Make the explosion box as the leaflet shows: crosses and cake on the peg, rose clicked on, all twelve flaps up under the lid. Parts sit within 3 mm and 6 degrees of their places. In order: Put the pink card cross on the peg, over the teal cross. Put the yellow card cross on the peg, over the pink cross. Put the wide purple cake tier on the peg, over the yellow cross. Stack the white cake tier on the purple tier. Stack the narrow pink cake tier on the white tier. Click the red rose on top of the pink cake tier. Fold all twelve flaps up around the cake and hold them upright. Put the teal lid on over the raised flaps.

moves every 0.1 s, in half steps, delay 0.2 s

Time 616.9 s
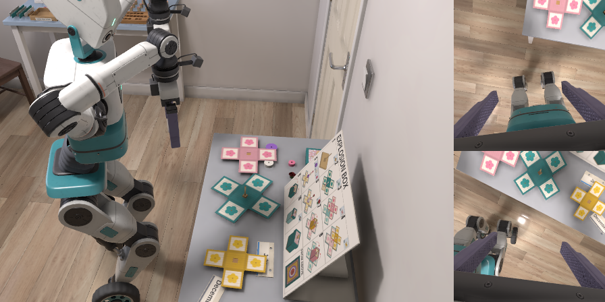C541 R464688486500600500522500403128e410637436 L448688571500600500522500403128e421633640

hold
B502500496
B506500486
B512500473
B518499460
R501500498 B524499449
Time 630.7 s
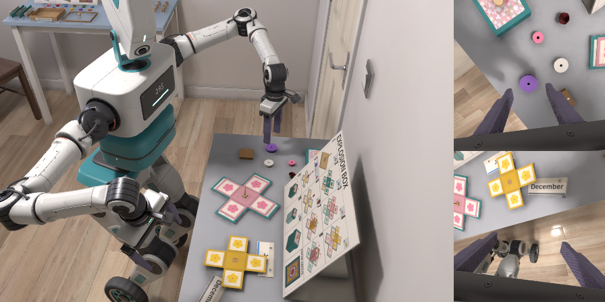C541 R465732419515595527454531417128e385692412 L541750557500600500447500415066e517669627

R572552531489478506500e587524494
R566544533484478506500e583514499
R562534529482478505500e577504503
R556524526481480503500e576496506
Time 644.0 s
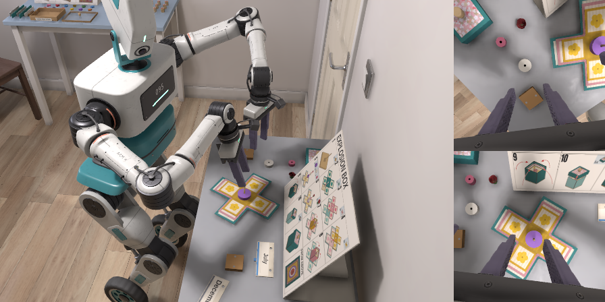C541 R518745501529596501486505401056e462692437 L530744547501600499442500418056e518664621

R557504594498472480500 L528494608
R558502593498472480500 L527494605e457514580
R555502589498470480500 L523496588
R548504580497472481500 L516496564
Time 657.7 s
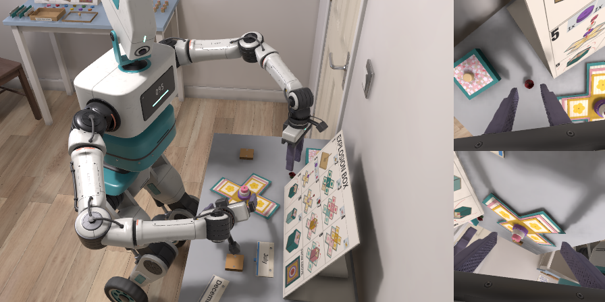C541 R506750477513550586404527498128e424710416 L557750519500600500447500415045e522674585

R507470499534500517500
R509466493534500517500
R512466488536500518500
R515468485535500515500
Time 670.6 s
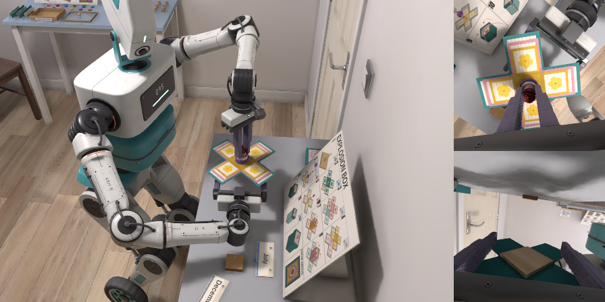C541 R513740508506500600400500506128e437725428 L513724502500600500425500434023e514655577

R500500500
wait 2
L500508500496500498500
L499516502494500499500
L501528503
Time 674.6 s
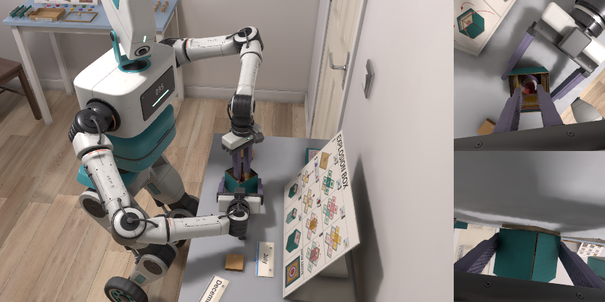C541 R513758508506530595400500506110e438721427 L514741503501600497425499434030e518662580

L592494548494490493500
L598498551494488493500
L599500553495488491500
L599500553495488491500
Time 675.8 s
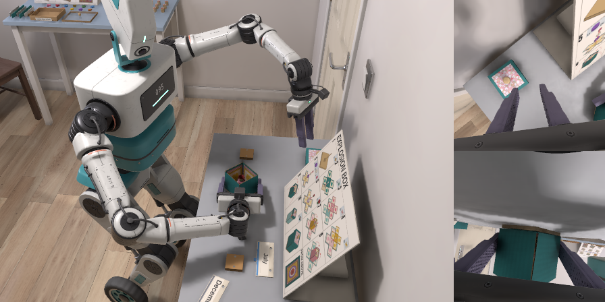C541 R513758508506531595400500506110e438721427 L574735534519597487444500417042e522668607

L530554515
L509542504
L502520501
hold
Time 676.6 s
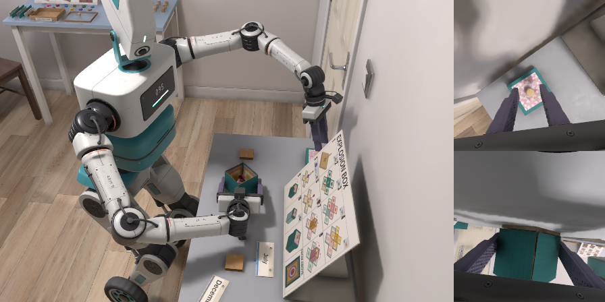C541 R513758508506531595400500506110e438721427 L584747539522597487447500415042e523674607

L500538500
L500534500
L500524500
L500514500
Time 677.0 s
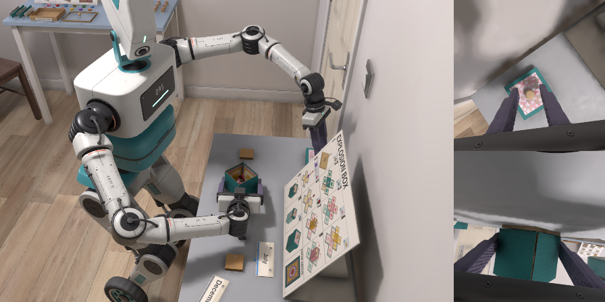C541 R513758508506531595400500506110e438721427 L585755539522597487447500415042e524678606

hold
hold
L500498500498500499473
hold
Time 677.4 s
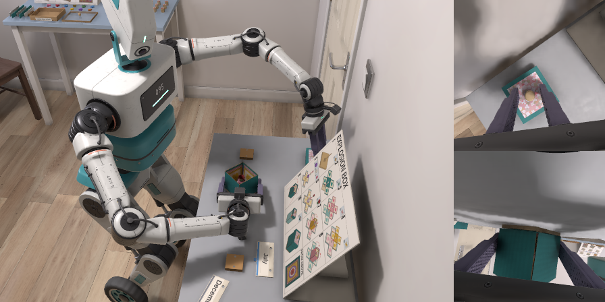C541 R513758508506531595400500506110e438721427 L585757539522597487447500415042e524679606

L500500500
hold
hold
hold
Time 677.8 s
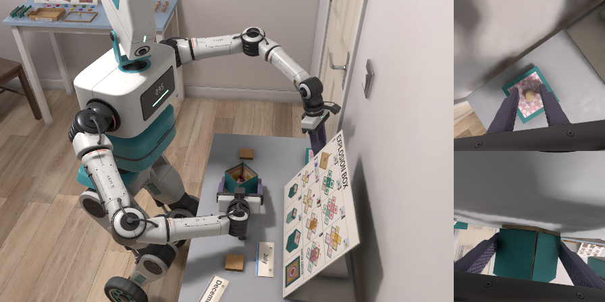C541 R513758508506531595400500506110e438721427 L585757539522596486447500415021e524679607

hold
L500500500500500500495
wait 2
L500478500
L500452500
L498424499e496462498
L493412497e494456498
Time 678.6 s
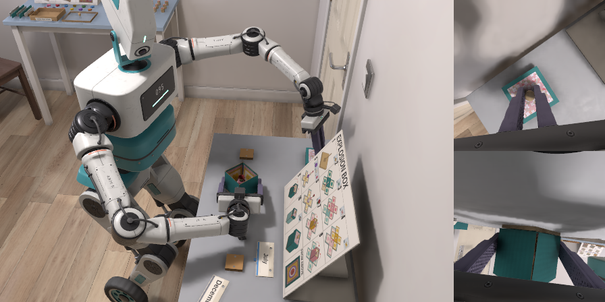C541 R513758508506531595400500506110e438721427 L585754539522596486447500415019e523677607

L472420484502504501500e492460499
L449442472502512501500e492468503
L435468463500520500500e492474508
L428488460499528502500
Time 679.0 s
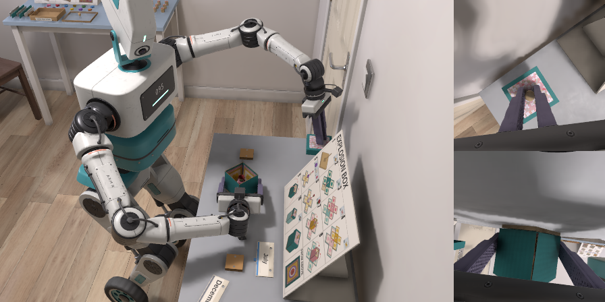C541 R513759508506531595400500506110e438721427 L581737537522597486445500417019e522668608

L418500454499530502500
L411500449500530500500
L407498447500530500500
L407498447499530502500
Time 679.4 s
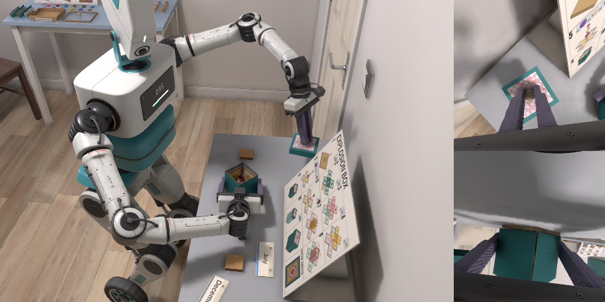C541 R513759508506531595400500506110e438721427 L564734528519596482429500429019e521665609

L407500447499530502500
L407500447499530502500
L407500449499530502500e498488469
L407498449499530502500
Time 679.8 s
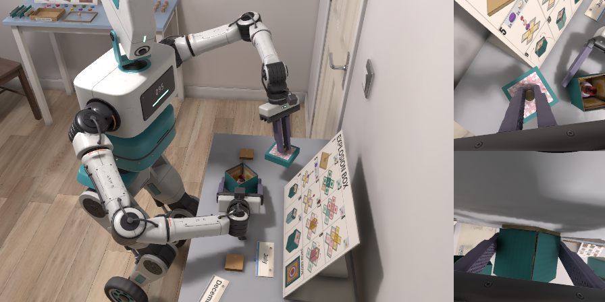C541 R513758508506531595400500506110e438721427 L543734517514596478415500447019e521664605

L408498450500530500500
L412498451500528500500
L428500460499524502500
L447500471499516502500
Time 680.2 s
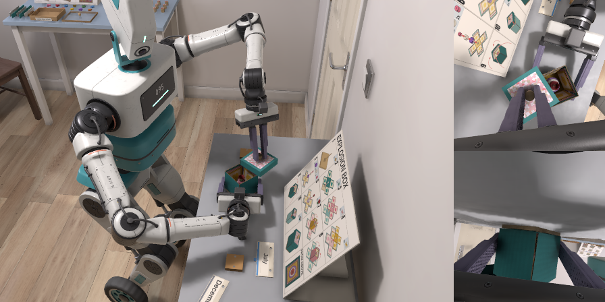C541 R513758508506531595400500506110e438721427 L523734506509596475405500467019e520662596

L471500486500508500500
L491500496500504500500
hold
hold
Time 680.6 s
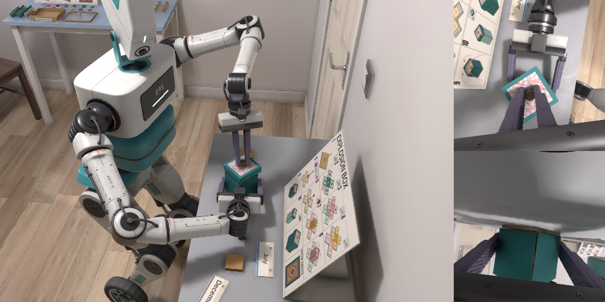C541 R513758508506531595400500506110e438721427 L513734501506597475403500477019e520662592

L500504500498500504500
L500508500497500507500
L502512501
L500518500498500504500
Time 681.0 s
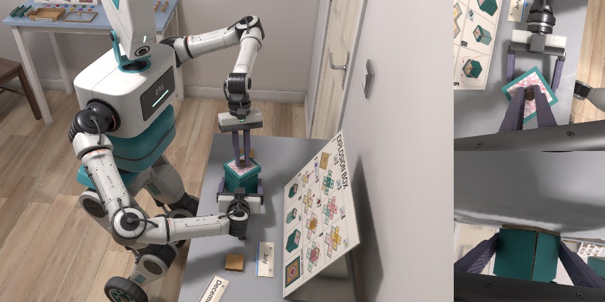C541 R513758508506531595400500506110e438721427 L513734501504596474402498478019e521663593

L500522500
L500526500
L500526500
L500524500e501502498
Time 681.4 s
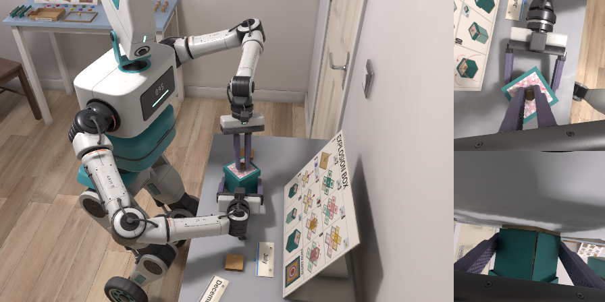C541 R513759508506531595400500506110e438721427 L514738501502596473403495478019e521666593

L500514500
hold
hold
R502500501500500500518 L500506500501500498521
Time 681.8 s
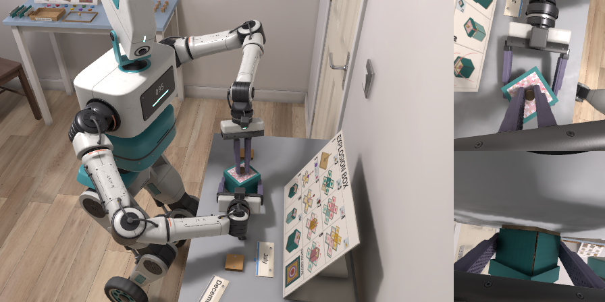C541 R513759508506531595400500506110e438721427 L513742501502596472403495478019e522666593

hold
hold
hold
L500502500
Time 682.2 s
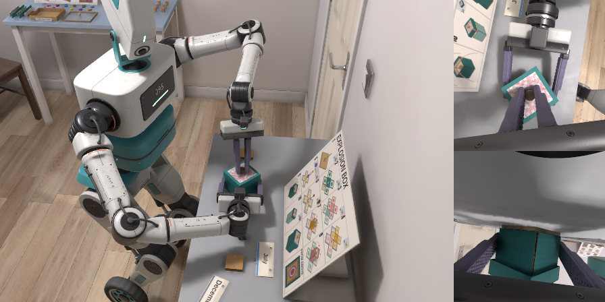C541 R513759508506531595400500506110e438721427 L513742501502596473403496478026e521666593

hold
hold
hold
R498498488 L500490500
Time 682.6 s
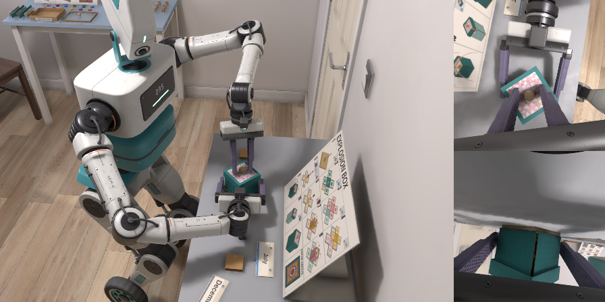C541 R514759508506531595400500506128e438721427 L513742501502596473403496478040e521666593

R497490471e492486488 L500470500
R497482446e488478482 L500446500
R496474424 L500426500
R496470409 L500424500
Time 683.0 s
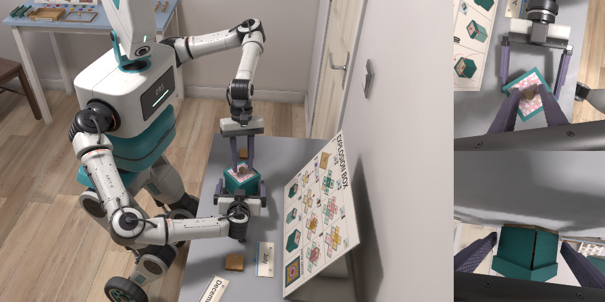C541 R513757502506531595400500506128e437719425 L513736501502596473403496478040e521664594

R495470406 L500438500
R494474417 L500460500
R497480436
R500486461
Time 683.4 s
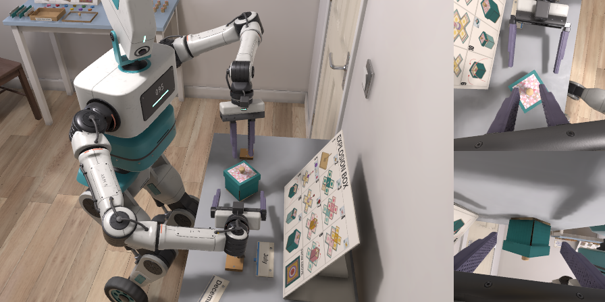C541 R512750482506531595400500506128e434715421 L513723501502596473403496478040e519659594

R500494485 L500502500
hold
hold
hold
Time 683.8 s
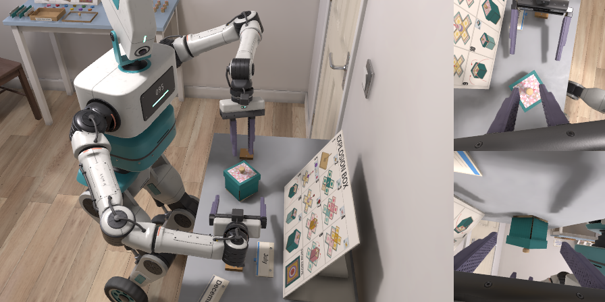C541 R512749477506531595400500506128e434713421 L513722501502596473403496478040e519658594

hold
hold
hold
hold
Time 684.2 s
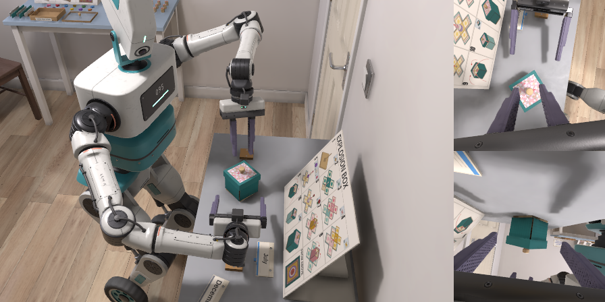C541 R512749477506531595400500506128e434713421 L513722501502596473403496478040e519658594

hold
hold
hold
hold
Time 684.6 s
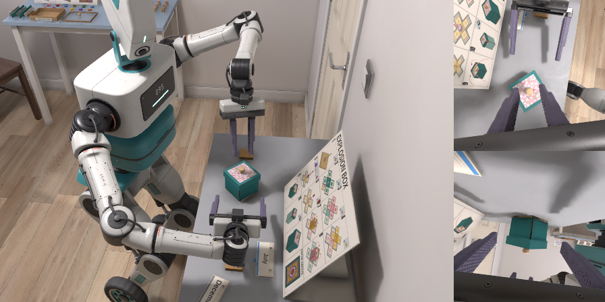C541 R512749477506531595400500506128e434713421 L513722501502596473403496478040e519658594

done
